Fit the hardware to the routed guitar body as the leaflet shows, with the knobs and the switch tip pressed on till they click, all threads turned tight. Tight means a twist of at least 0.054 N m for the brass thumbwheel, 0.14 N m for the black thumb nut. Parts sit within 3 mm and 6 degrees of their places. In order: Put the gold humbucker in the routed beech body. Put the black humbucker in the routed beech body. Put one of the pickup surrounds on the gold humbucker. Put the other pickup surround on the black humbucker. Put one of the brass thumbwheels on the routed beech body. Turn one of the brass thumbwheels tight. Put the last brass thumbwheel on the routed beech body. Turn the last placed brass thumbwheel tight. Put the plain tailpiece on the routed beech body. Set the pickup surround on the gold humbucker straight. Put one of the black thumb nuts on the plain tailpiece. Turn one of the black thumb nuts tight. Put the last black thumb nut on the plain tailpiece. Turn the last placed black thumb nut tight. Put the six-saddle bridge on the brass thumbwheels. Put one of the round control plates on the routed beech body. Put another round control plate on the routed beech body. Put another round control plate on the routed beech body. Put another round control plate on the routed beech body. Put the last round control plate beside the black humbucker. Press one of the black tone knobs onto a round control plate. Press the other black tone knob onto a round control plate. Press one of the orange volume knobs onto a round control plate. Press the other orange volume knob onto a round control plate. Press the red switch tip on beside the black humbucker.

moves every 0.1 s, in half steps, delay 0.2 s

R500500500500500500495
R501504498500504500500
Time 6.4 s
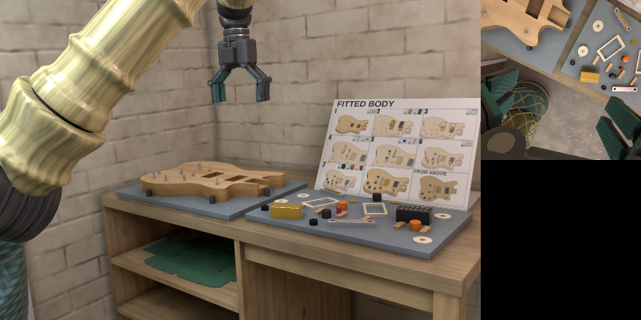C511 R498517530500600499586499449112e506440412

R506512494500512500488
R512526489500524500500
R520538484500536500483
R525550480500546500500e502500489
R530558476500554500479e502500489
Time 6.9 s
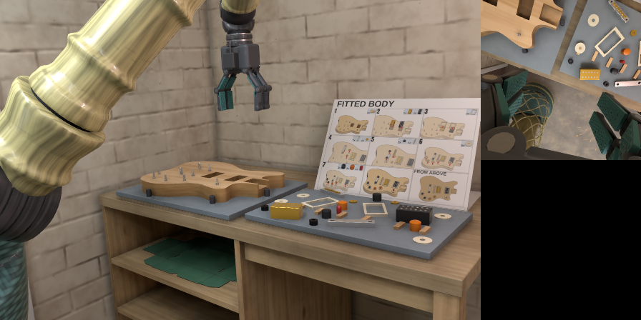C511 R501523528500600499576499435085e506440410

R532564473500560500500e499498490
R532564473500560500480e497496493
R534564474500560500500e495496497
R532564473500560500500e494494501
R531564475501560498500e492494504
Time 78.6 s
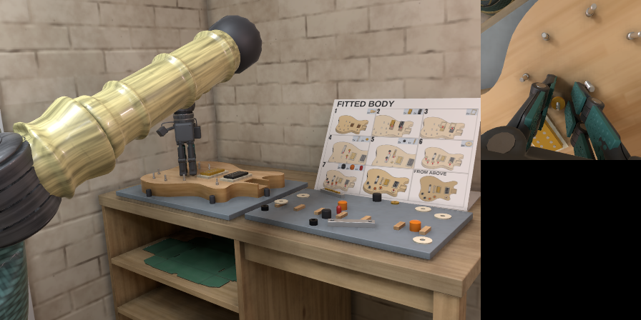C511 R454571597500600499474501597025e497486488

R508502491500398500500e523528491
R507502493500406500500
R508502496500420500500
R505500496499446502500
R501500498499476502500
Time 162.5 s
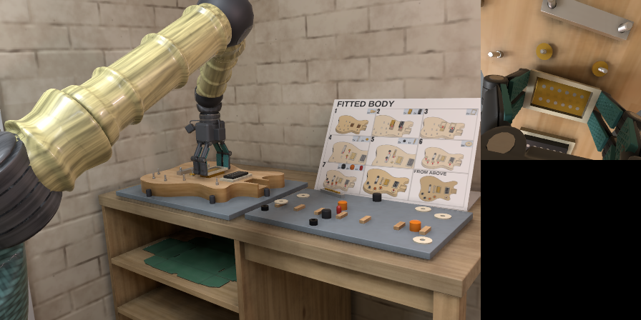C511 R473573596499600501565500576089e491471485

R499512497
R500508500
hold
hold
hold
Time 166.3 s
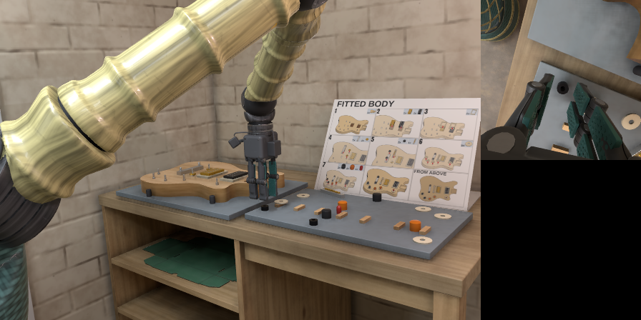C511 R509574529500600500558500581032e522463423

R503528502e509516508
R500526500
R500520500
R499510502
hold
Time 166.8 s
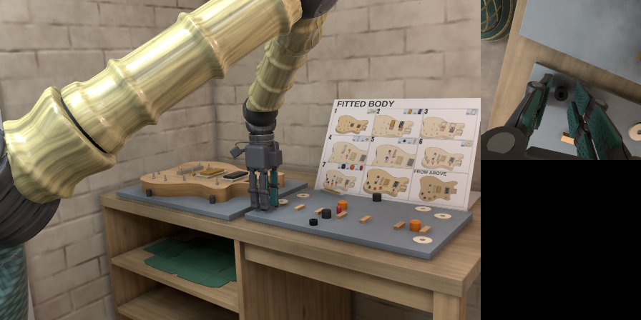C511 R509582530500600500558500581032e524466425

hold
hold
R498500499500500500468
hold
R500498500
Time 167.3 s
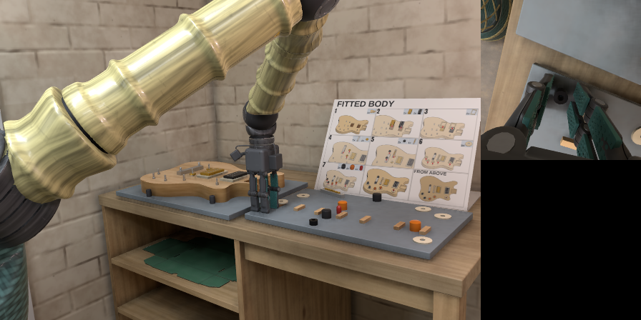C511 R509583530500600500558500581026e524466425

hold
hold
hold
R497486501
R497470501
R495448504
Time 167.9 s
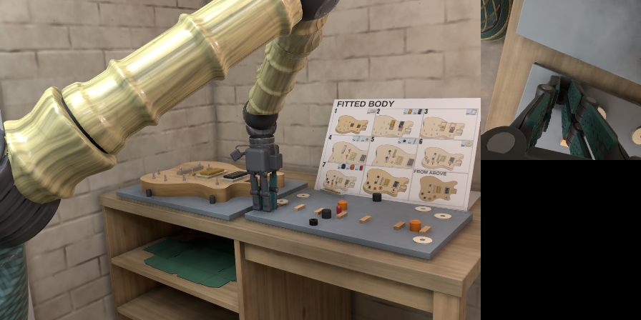C511 R509583530500600500558500581014e524466425

R490432512e489478488
R473428530e482476510
R457436551
R442460567
R435484577
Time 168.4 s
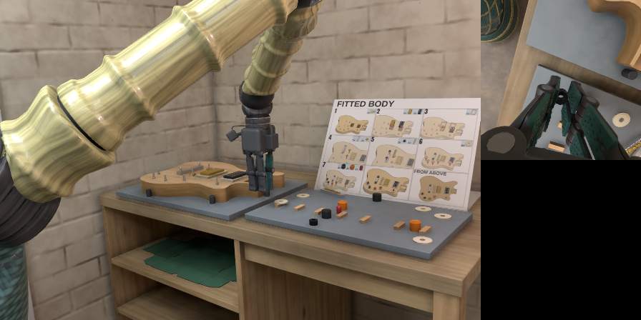C511 R506567535500600500559500581014e519459427

R433496580e467496583
R434498579e468502582
R434500579e463502581
R431500579e459504581
R431500579e456506579
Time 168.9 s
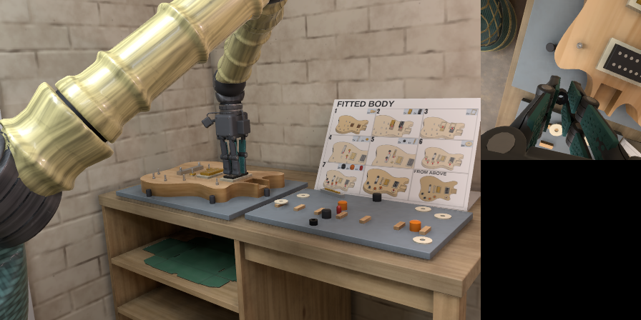C511 R488563556500600499558500581014e508457450

R434500579e454508577
R434500579e453510575
R434500579502498501500e452514574
R434498579e449516574
R434498579e447520573
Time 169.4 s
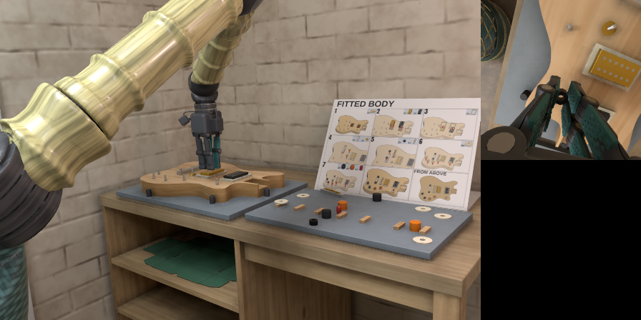C511 R469563577500600499558500581014e495460472

R434500579e444522571
R433502576e443526568
R442502567501500498500e449524560
R454502556
R466502540
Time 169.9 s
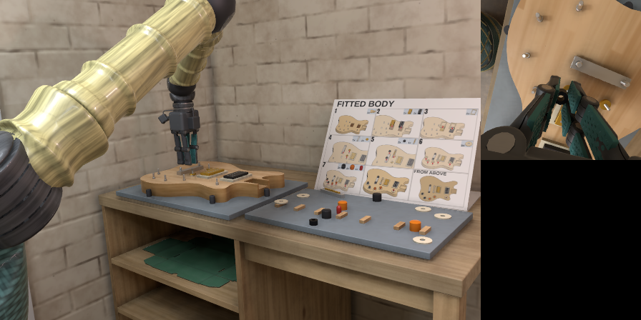C511 R451563599500600499558501582014e480467491

R480506523
R492502509
R499500502
hold
R500500500
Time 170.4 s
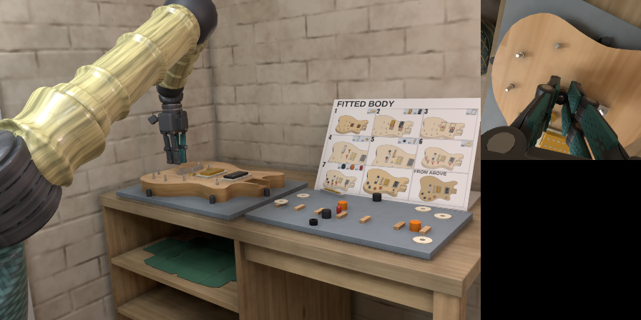C511 R444564607500600500558500582014e474469496

R500500500
R509504494
R515510488
R514512490
R508514496
R501514498
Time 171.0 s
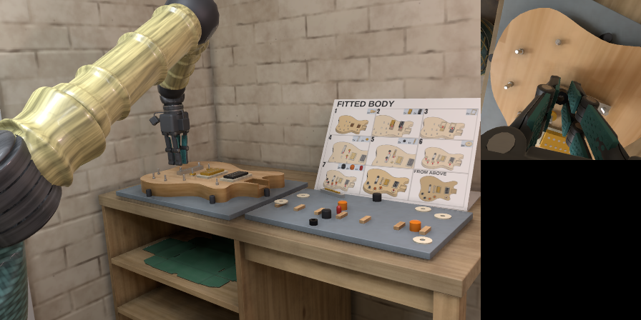C511 R447566605500600500558500582014e476469495

R498514499
R500512500
R500508500
hold
hold
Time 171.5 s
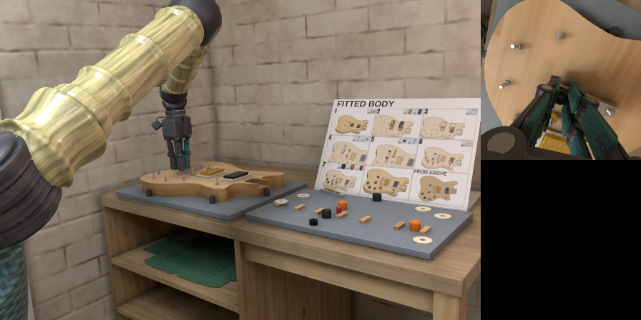C511 R447569605500600500558500582014e476470495

R500502500500546500500e487490501
R500502500500592500500
R498502499500608500500e459470504
R498502499498610499500
R500502500498610499500e451470506
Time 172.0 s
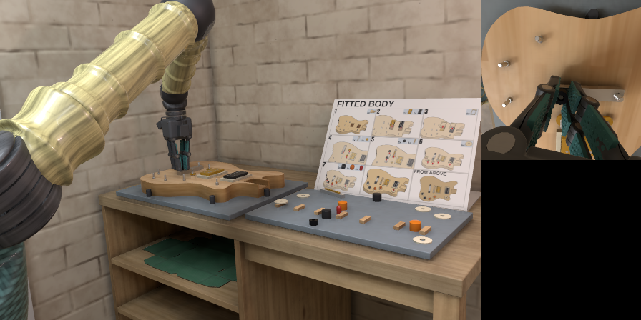C511 R447569605500600500592500539014e471466496

R498502499500610500500
R498502499500610500500
R498502499498610499500e442476508
R498502499498610499500
R498502499500610500500
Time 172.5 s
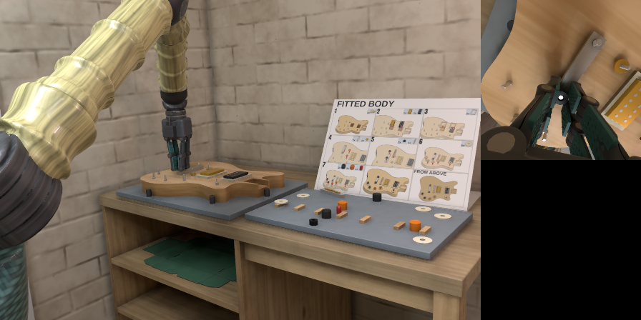C511 R447569605501600500580499440014e457458497

R498502499500610500500e436482510
R498502499500610500500
R498502499500610500500e436488510
R498502499498608499500
R498502499500600500500
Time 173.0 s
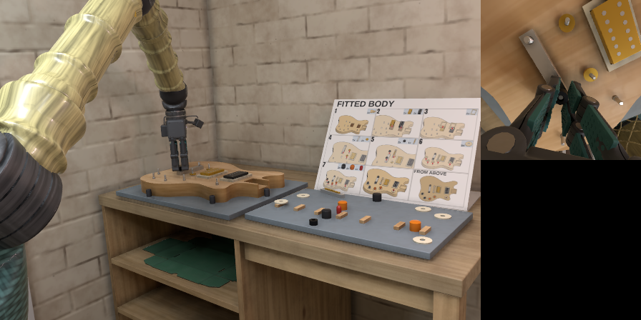C511 R447569605501600500487500401014e439453499

R497502501500594500500e448500509
R498502499498586499500e482502505
R498502499500574500500e508500498
R498502499500550500500
hold
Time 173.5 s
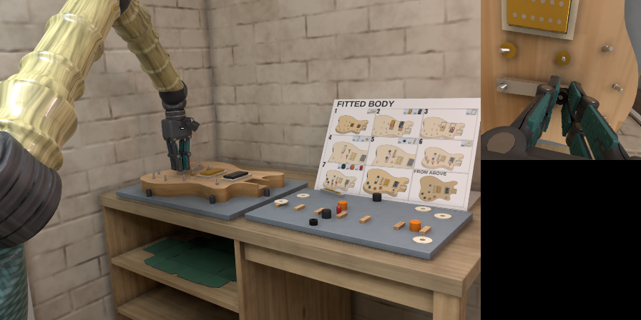C511 R447569605501600500416500445014e431452501

R497502501500504500500
hold
R498502499500498500512
hold
hold
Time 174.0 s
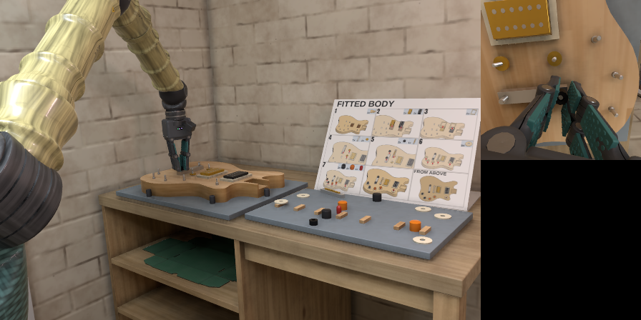C511 R447569605501600500412501453015e430453501

R500498500500500500500
hold
R500498500500470500500e528502497
R500500500499422502500
R503498499499394502500
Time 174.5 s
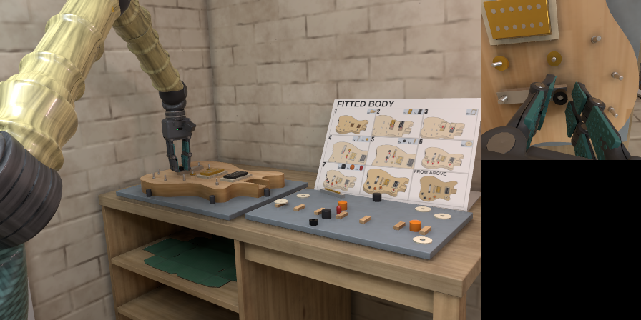C511 R447569605501600499416501445026e432453501

R503498499500386500500e569508490
R497496501500386500500
R497498501500386500500
R500498500500386500500e569522490
R501498498500386500500
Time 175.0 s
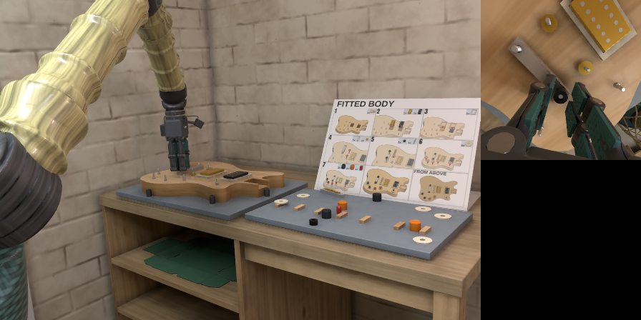C511 R447569605501600499518499402026e450455498

R503500499499386502500
R500500500499386502500
R499502502500386500500e557532494
R498500499500386500500
R500500500499388502500
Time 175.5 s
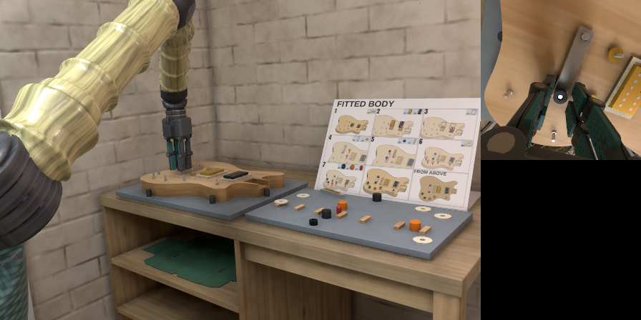C511 R447569605501600499592499460026e466463496

R500500500499390502500e547536495
R497500501502390501500
R498502499502390501500e540536497
R500500500500392500500
R500500500500392500500e532536499
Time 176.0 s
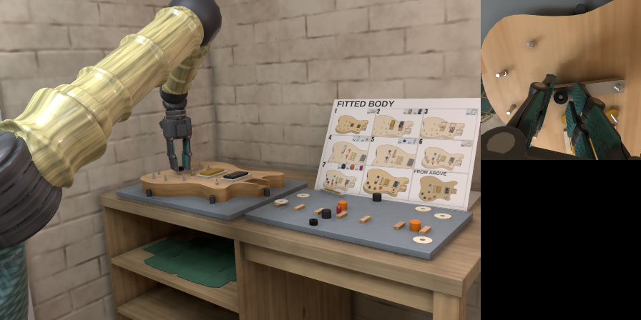C511 R447569605500600500579500561026e479472495

R500500500500392500500
R500500500500394500500
R498500499500396500500e526534500
R498500499500396500500
R500502500499396502500
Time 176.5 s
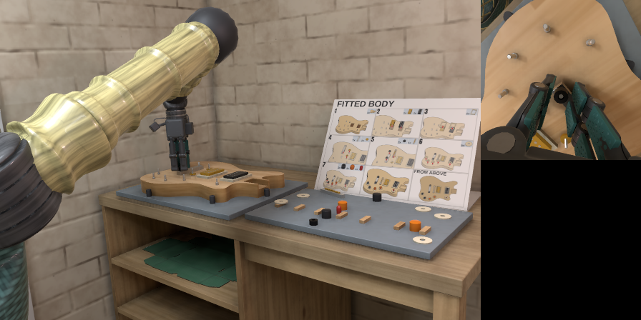C511 R447569605501600499490501599026e486481495

R500500500499396502500e519532500
R498500499500396500500
R500500500500408500500
R497500501500422500500e510520499
R497500501502450501500
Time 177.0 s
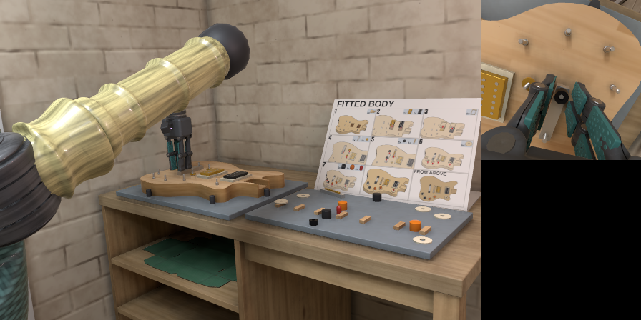C511 R447569605501600499413501548026e490488495

R500500500500480500486
hold
hold
hold
R500500500500502500500
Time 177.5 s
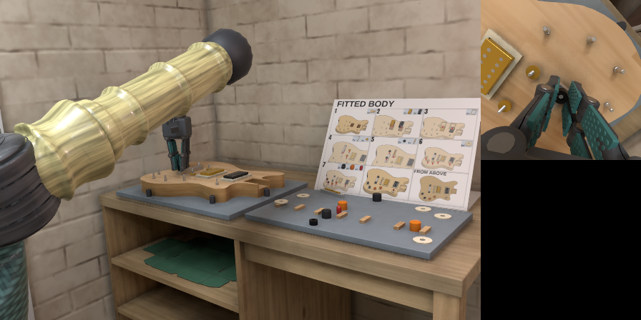C511 R447569605501600499404501527015e491490495

R500500500500532500500
R500500500500574500500e494486498
R500500500500598500500
R500500500500604500500e487474498
R500500500500604500500
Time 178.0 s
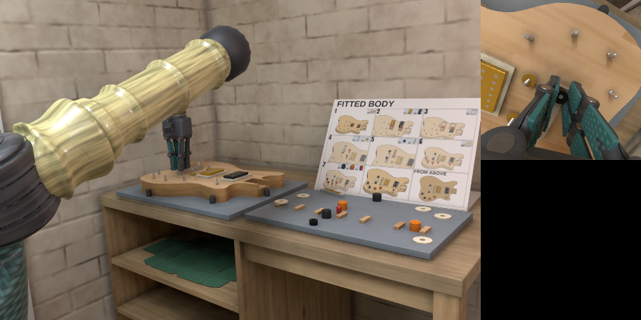C511 R447569605500600499427501568015e490487495

R500500500498604499500e481472500
R500500500499604497500
R498500499499604497500
R498500499500604500500e456446502
R500500500500606500500
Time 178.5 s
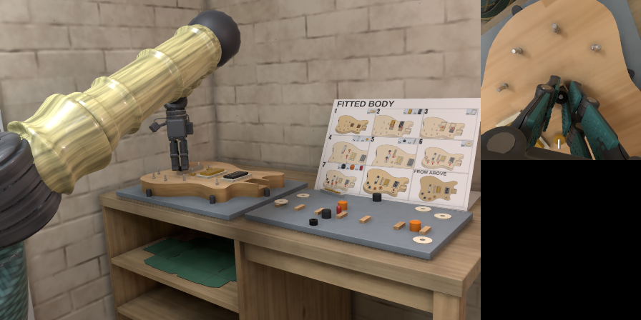C511 R447569605500600499517501599015e484479495

R500500500499608497500
R500500500498608499500e459464504
R500500500498610499500
R500500500498612499500e456468505
R500500500499612497500
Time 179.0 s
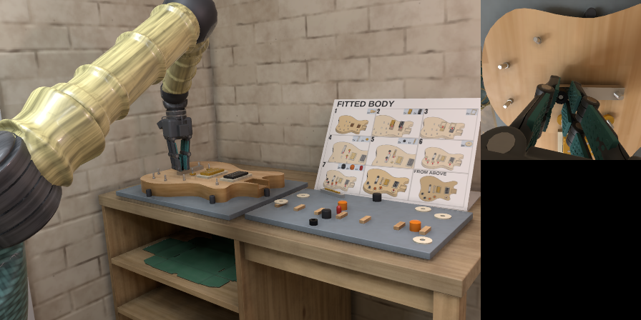C511 R447569605500600499593501536015e472466496

R500500500499614497500e449468505
R500500500498614499500
R500500500500606500500
R500500500499596497500
R500500500499592497500e461486505
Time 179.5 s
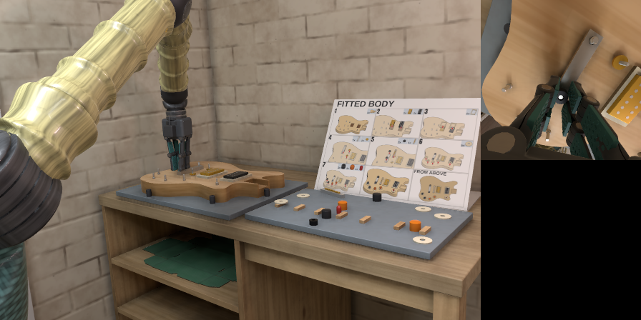C511 R447569605500600500577500436015e458458497

R500500500500600500500
R500500500500608500500e445484507
R500500500498612499500
R498500499498614499500
R498500499499614497500e430490512
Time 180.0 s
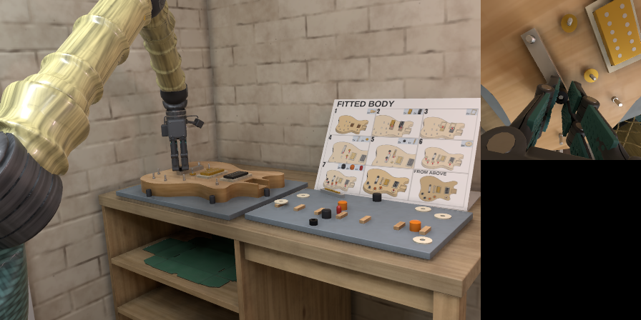C511 R447569605500600499489499401015e444454499

R500500500499610497500e441496509
R500500500498594499500e476498504
R500500500500570500500e494500501
R500500500500536500500
hold
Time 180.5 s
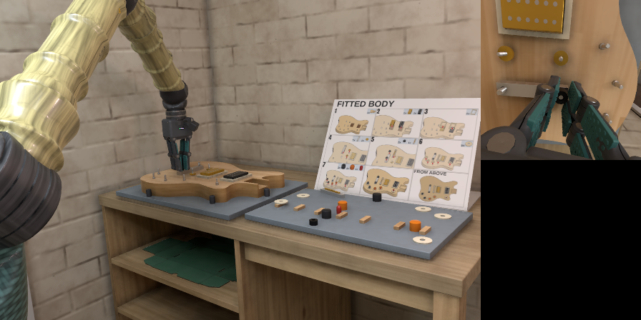C511 R447569605500600499414499449015e434453500

hold
R500500500500500500512
hold
hold
hold
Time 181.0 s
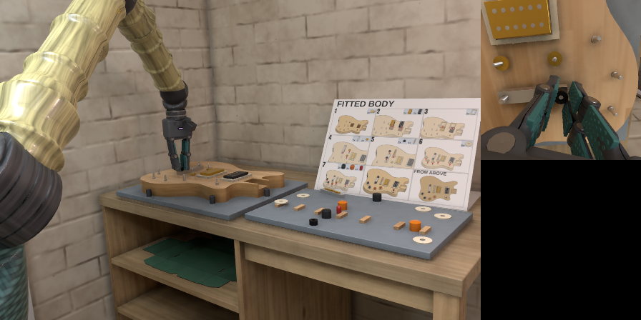C511 R447569605500600499412500453028e433453501

R498498499500488500500
R498500499500446500500e535502494
R501500498500406500500
R503500499500390500500e569510490
R500498500500386500500
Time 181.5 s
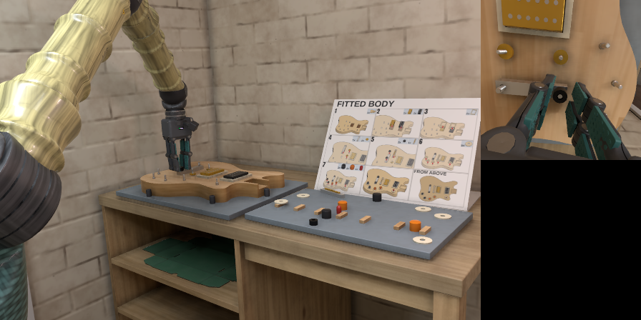C511 R447569604500600499436499423027e440453500

R499500502500386500500e568518492
R499500502500386500500
R500500500500386500500
R498500499500386500500e563528491
R498500499499386502500
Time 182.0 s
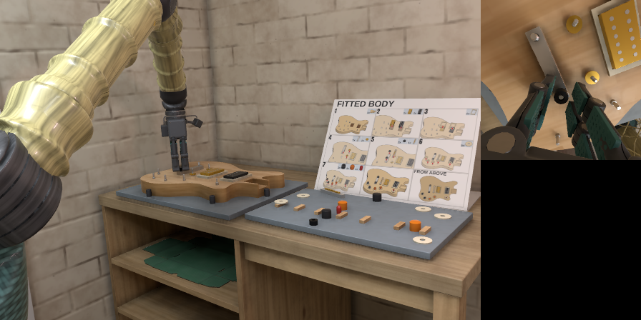C511 R447569605501600499539499408027e457458497

R503500499499386502500
R503500499500386500500
R497500501500386500500e549536494
R498500499499388502500
R502500501499390502500
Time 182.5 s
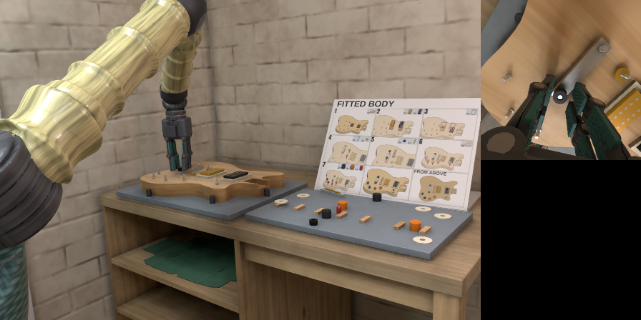C511 R447569605501600499600499492027e472467496

R500500500502392501500e537532498
R497500498500392500500
R498500499500392500500e532536499
R500502500499392502500
R500502500499392502500
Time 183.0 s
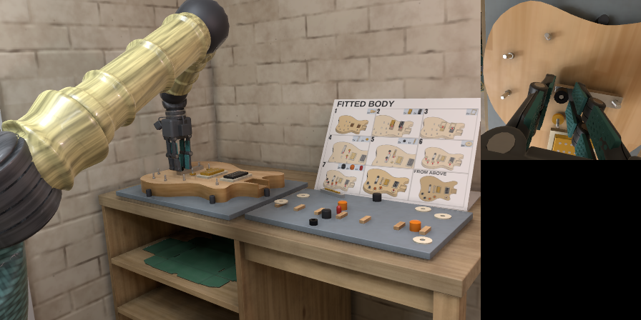C511 R447569605501600499548500588027e482476495

R500500500500394500500e524532499
R499498502502396501500
R500502500502396501500e522530500
R500500500500396500500
R498500499500396500500e516528501
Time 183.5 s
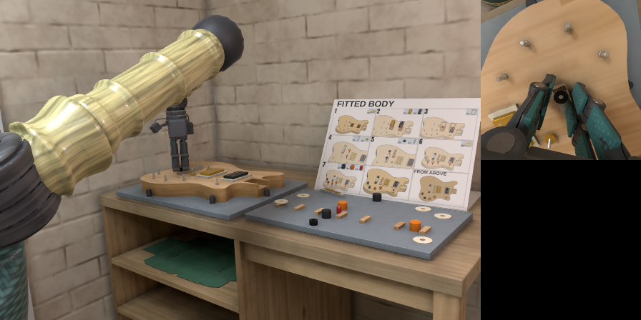C511 R447569605500600499461501592027e488485495

R497498501500400500500
R500502500500414500500e513526502
R500500500500436500500
R498500499499466502500
R498500499500490500486
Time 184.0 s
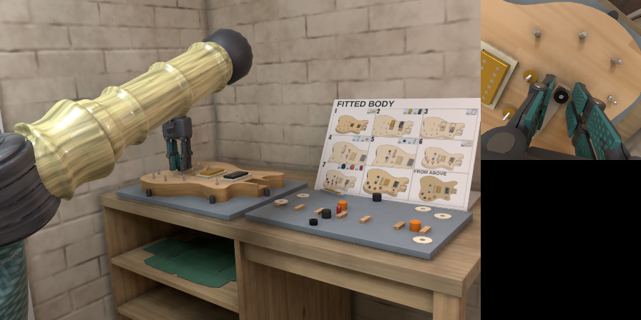C511 R447569605501600499405501532027e492491495

R500500500
hold
hold
R500498500500514500500
R500498500500554500497e496490499
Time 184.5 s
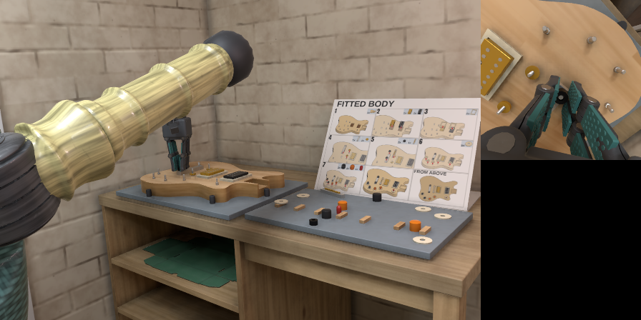C511 R447569605501600499404501527016e492491495

R500500500500588500500
R500500500500602500500e486474500
R500498500498604499500
R500498500498604499500e483474501
R500498500499604497500
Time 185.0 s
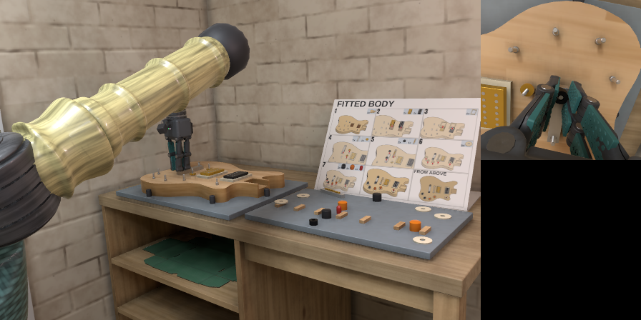C511 R447569605500600499450501586015e489486495

R500498500501604498500e481470500
R498500499501604498500e467454500
R500498500498606499500e451442501
R500498500498608499500
R500498500499608497500
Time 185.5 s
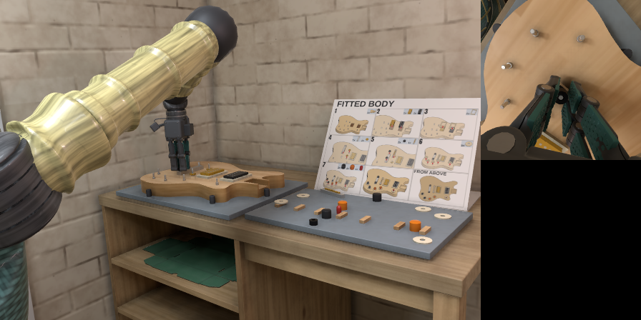C511 R447569605500600499546501589015e481475495

R500498500499608497500e460464503
R500498500499610497500
R500498500500612500500
R500498500500614500500e452468507
R500498500499614497500
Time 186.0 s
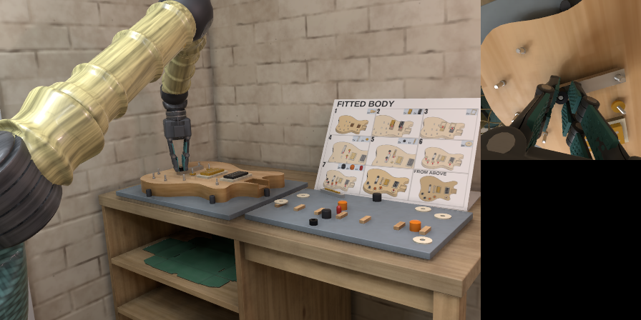C511 R447570605500600500600500505015e470465496

R500498500499614497500e445470507
R500498500498614499500
R500498500498610499500
R500498500499600497500e455482506
R500498500499592497500
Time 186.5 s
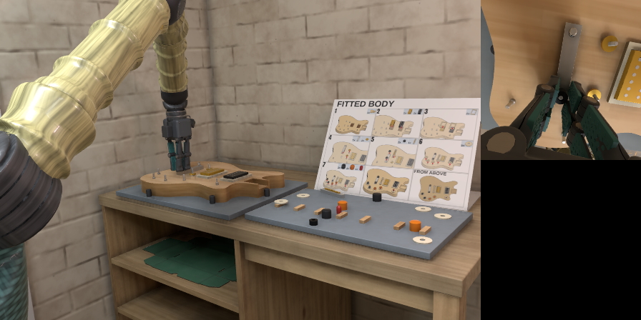C511 R447570605500600499551499414015e455457498

R500498500500596500500
R500498500501606498500e440484508
R500498500499612497500
R500498500498614499500
R500498500498602499500e444494509
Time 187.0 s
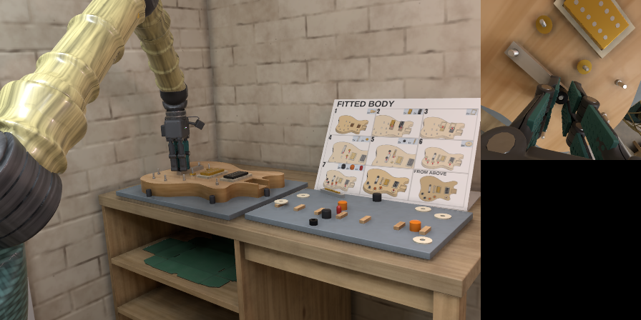C511 R447570605500600499457499409015e441454500

R500498500499582497500e466498504
R500498500501554498500
hold
hold
R500498500500500500512
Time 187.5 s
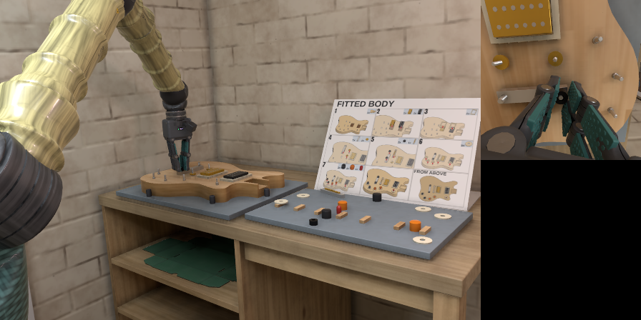C511 R447570605500600499412500453015e432453501

hold
hold
hold
hold
R498500499500470500500
R498500499500422500500
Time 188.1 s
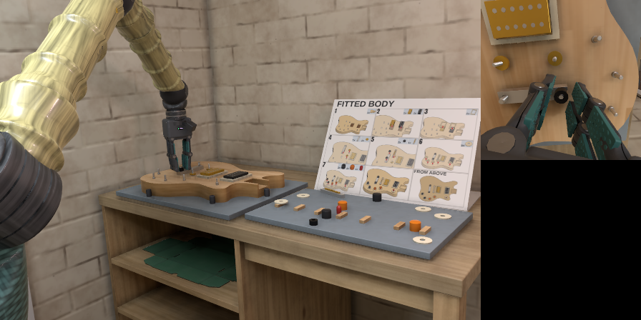C511 R447569605500600499412500453027e432453501

R501500498500394500500e564506490
R503500499500386500500
R500500500500386500500
R497500501500386500500e568518492
R499498502500386500500
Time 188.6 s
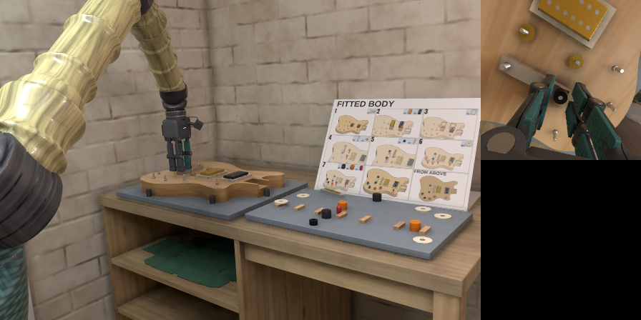C511 R448569604501600499474499403027e447455499

R503500499499386502500
R500500500499386502500e563528491
R498500499500386500500
R500500500502386501500e557532494
R498500499500386500500
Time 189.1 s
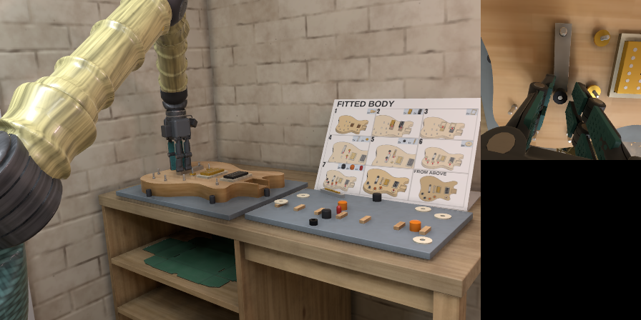C511 R447569605501600499574499433027e464461497

R500500500500388500500e548536496
R498500499499390502500
R500500500499392502500
R500500500500392500500e537534498
R500500500500390500500
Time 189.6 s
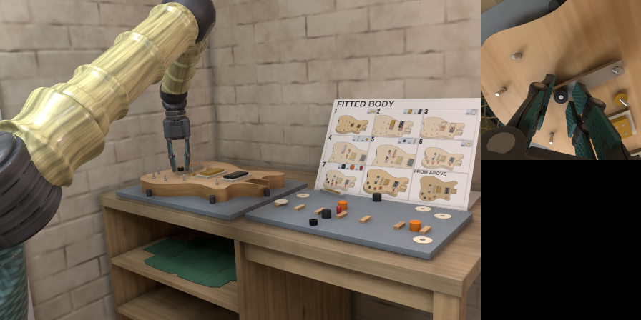C511 R447569605500600499594500533027e476471495

R500502500502390501500
R500502500500392500500e530536498
R497500501500394500500
R500500500499396502500
R500500500499396502500e522532500
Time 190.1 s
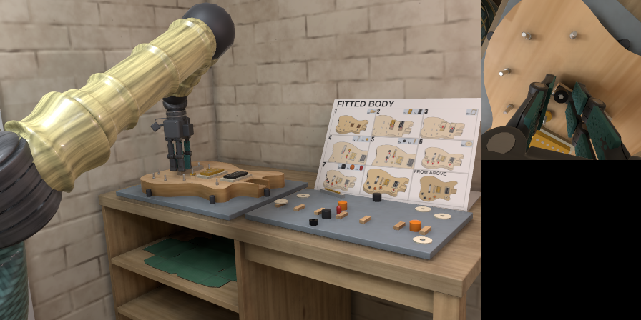C511 R447569605501600499519501598027e485480495

R498500499500396500500
R498500499500396500500e519530500
R497500501500398500500
R500500500502408501500
R500500500501422503500e513522499
